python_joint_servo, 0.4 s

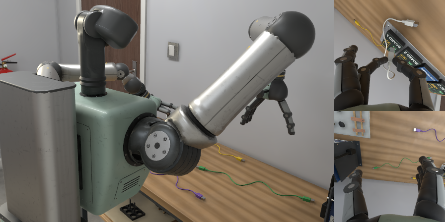R joints -27 146 41 97 -80 47 45, 506 -295 1079, 0 0 -100, 0 100 0, 126, tips 0 -75 145, 23 74 147, 0 74 147, -23 74 147. L joints 101 60 -99 103 -48 2 63, 663 230 919, 52 -42 -75, -14 82 -56, 9, tips 0 16 144, 23 -77 145, 0 -10 146, -23 -84 142. Torso joints 602. Base. Camera -479 -640 1427, 76 58 -30, 61 -79 4
right.servo_j([-0.468, 2.556, 0.712, 1.698, -1.400, 0.826, 0.788])
right.gripper.move(0.126)
right.move_thumb(0.000, -0.075, 0.145)
right.move_index(0.023, 0.074, 0.147)
right.move_middle(0.000, 0.074, 0.147)
right.move_ring(-0.023, 0.074, 0.147)
left.servo_j([1.764, 1.052, -1.723, 1.791, -0.835, 0.033, 1.091])
left.gripper.move(0.009)
left.move_thumb(0.000, 0.016, 0.144)
left.move_index(0.023, -0.077, 0.145)
left.move_middle(0.000, -0.010, 0.146)
left.move_ring(-0.023, -0.084, 0.142)
torso.move(0.602)
base.move(0.000, 0.000, 0.000)

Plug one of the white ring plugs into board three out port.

right.servo_j([-0.469, 2.555, 0.712, 1.699, -1.399, 0.824, 0.789])
left.servo_j([1.757, 1.100, -1.792, 1.604, -0.705, 0.042, 0.619])
left.gripper.move(0.000)
left.move_thumb(0.000, -0.005, 0.134)
left.move_index(0.023, -0.077, 0.146)
left.move_middle(0.000, 0.018, 0.130)
left.move_ring(-0.023, -0.077, 0.146)
torso.move(0.603)
